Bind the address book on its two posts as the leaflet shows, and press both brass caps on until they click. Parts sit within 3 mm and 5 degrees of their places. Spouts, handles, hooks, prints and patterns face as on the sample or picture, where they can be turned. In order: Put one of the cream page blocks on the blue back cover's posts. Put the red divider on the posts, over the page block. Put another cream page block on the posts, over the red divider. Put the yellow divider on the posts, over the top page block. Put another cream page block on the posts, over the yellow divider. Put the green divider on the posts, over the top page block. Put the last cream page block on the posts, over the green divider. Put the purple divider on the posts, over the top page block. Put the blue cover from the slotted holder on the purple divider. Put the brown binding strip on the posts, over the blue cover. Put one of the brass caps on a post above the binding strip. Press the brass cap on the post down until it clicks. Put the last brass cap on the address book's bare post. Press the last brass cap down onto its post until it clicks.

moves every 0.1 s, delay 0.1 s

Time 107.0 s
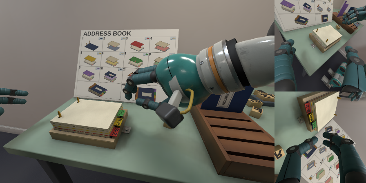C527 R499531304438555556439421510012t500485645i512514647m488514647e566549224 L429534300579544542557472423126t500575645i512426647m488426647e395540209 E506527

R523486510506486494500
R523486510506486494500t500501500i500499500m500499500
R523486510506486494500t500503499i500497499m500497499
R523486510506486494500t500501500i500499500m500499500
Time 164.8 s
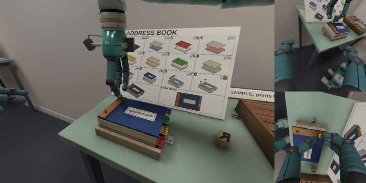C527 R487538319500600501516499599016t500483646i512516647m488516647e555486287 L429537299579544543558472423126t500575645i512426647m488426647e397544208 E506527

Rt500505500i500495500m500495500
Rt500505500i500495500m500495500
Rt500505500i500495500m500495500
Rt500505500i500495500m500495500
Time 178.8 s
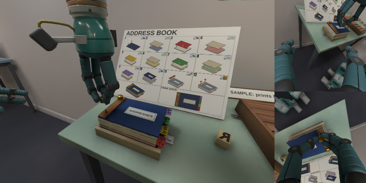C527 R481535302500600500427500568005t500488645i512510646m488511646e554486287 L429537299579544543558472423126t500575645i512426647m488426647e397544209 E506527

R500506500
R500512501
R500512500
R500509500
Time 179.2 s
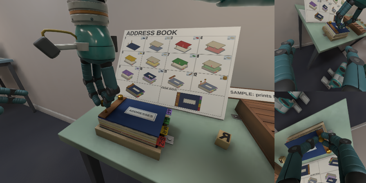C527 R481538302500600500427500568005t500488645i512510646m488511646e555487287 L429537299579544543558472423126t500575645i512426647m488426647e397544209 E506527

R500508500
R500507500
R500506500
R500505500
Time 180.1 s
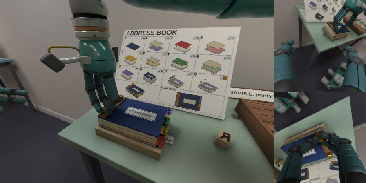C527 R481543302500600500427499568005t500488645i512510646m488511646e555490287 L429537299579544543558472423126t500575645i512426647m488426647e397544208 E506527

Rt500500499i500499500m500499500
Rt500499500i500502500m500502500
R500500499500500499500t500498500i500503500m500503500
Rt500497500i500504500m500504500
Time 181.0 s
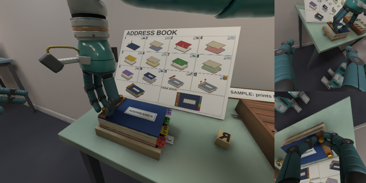C527 R481543302500600500427500568015t500484645i512515647m488516646e554490287 L429537299579544543558472423126t500575645i512426647m488426647e397544209 E506527

R500490501i500501500
R499489501
R498492502
R498496501
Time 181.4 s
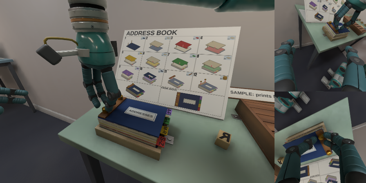C527 R481539303500600500427500568016t500483645i512516647m488516646e554488287 L429537299579544543558472423126t500575645i512426647m488426647e397544209 E506527

Rm500501500
hold
Rt500505500i500495500m500495500
Rm500495500
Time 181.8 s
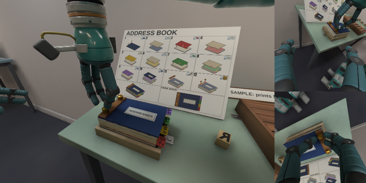C527 R480538303500600500427500568016t500483645i512516647m488516646e553487287 L429537299579544543558472423126t500575645i512426647m488426647e397544209 E506527

Rt500505500i500495500m500495500
Rt500505500i500495500m500495500
Rt500505500i500495500m500495500
Rt500505500i500495500m500495500
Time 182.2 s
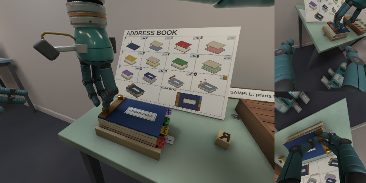C527 R480538303500600500427500568005t500489645i512511647m488511647e553487287 L429537299579544543558472423126t500575645i512426647m488426647e397544209 E506527

Rt500504500i500495500m500495500
Rt500503499i500497499m500498499
R500502500t500506497i500495498m500495498
R500504501t500509496i500492497m500493497
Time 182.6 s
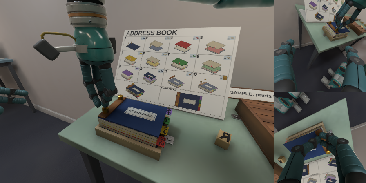C527 R480538303500600500427500568000t500494645i512505646m488505646e553487287 L429537299579544543558472423126t500575645i512426647m488426647e397544209 E506527

R500507501t500509496i500493497
R500509500t500502500i500498500m500499500
R500510500t500501500i500499500
R500514500t500504498i500497498m500497498
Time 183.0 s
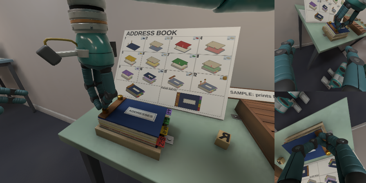C527 R480541303500600500427500568000t500496644i512504647m488505646e553488287 L429537299579544543558472423126t500575645i512426647m488426647e397544209 E506527

R500515500t500502499i500497498m500497499
Rt500505498i500494497m500494497
Rt500507498i500493497m500493497
hold
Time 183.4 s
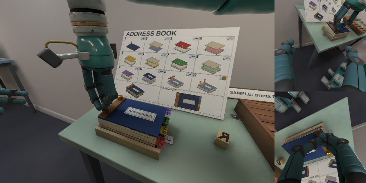C527 R480541303500600501427500568000t500497643i512504646m488505646e553489287 L429538299579544543558472423126t500575645i512426647m488426647e397544209 E506527

hold
R500510501
R500506501t500506499m500493498
R501498500500501500500t500498501i500502500m500501500e503495501
R504489498501501501500t500482502i500516501m500516501
R514480494504500503500t500474502i500523501m500519501
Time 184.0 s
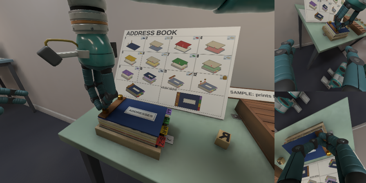C527 R480540303500600500427500569000t500497644i512504646m488505646e554488287 L429538299579544543558472423126t500575645i512426647m488426647e397544209 E506527

R524477488507500505500t500476502i500523501m500523501
R533480485509500507500t500486500m500515500
R538482483511500508500
R540482482511500509500
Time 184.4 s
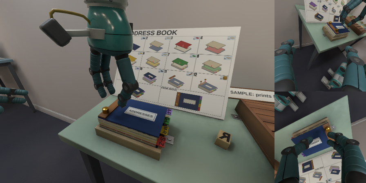C527 R490532299493599510428488568040t500471646i512528647m488527647e568486287 L429537299579544543558472423126t500575645i512426647m488426647e397544209 E506527

R540482481511499509500t500499500
R538483481510499508500
R535485483509500506500
R526489488507500505500
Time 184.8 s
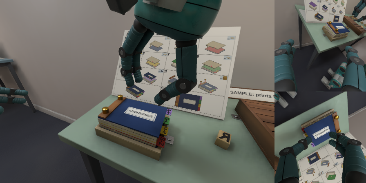C527 R507524292480594527431467564045t500469645i512530647m488530646e592486280 L429537299579544543558472423126t500575645i512426647m488426647e397544209 E506527

R517493492505500503500
R508497496502500501500
hold
hold
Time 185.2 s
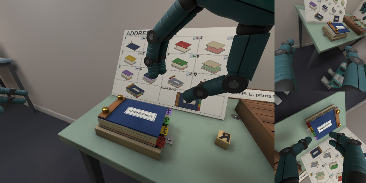C527 R515520288475590534433458561045t500469645i512530647m488530646e602485275 L429537299579544543558472423126t500575645i512426647m488426647e397544209 E506527

hold
hold
hold
hold
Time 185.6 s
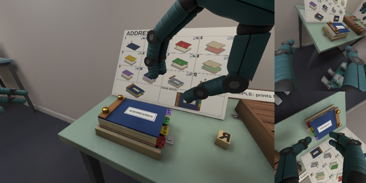C527 R515520288475591534433458561045t500469645i512530647m488530646e602485275 L429537299579544543558472423126t500575645i512426647m488426647e397544209 E506527

hold
hold
hold
hold
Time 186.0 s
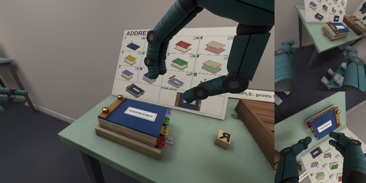C527 R515520288475591534433459561045t500469645i512530647m488530646e602485275 L429537299579544543558472423126t500575645i512426647m488426647e397544209 E506527

hold
hold
hold
hold
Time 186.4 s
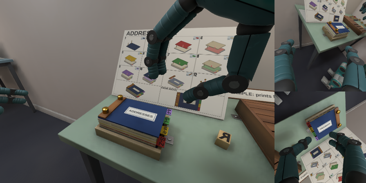C527 R515520288475591534433459561045t500469645i512530647m488530646e602485275 L429537299579544543558472423126t500575645i512426647m488426647e397544209 E506527

done
